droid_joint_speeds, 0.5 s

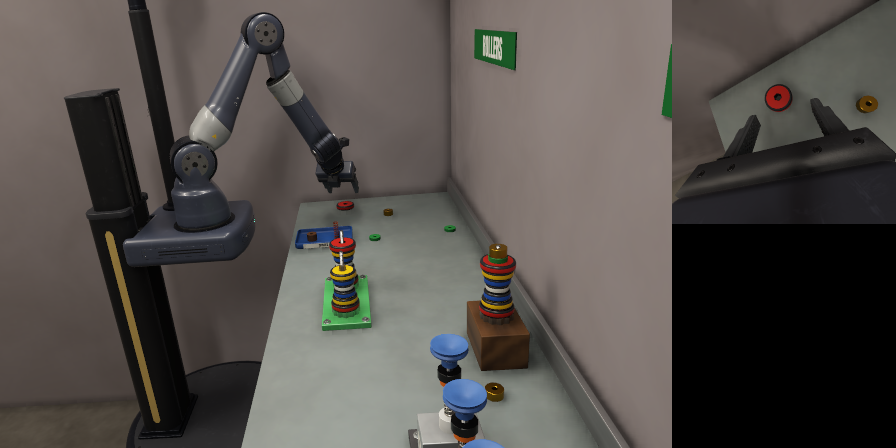R joints -20 42 109 85 33 47, 433 261 85, 16 63 -76, 97 -24 1, 75. Torso joints 520. Base. Camera 487 -1329 580, -5 93 -36, 100 2 -9

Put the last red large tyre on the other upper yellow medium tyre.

[-0.22, 0.15, -0.23, -0.10, -0.01, 0.16, 0.31, 0.000, 0.000, 0.000, 0.000]
